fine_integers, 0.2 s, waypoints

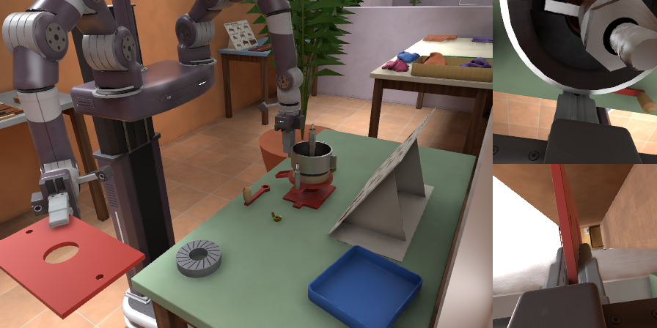R 296 -585 279, 79 -61 0, 0 -1 -100, 12. L 424 121 145, 0 0 -100, -13 -99 0, 3. Base. Camera 804 -874 622, -43 79 -44, 89 46 -4
29611,-58468,27916,-8281,16710,-16881,1231,42439,12118,14510,31339,-2116,5,316,0,0,0

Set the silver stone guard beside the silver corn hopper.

29582,-58438,28079,-8203,16553,-16995,32,42447,12078,18506,31339,-2112,20,0,6,-13,-1
